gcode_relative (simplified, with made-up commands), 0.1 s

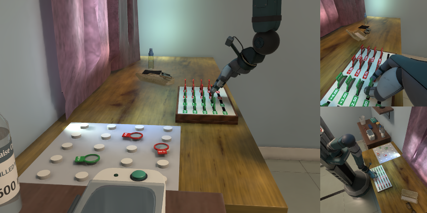R 505 -85 71, 46 43 -78, 47 -86 -20, 9, tips 15 30 124, 15 63 125, 7 45 63. Base. Camera 85 833 354, 54 -77 -33, -82 -58 0

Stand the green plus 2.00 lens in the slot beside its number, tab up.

G91 G1 X-0.3 Y0.1 Z-2.8 A0.0 B0.0 C0.0 S0.0
M100 (thumb) -0.6 -2.1 1.3
M100 (index) 0.1 1.0 0.7
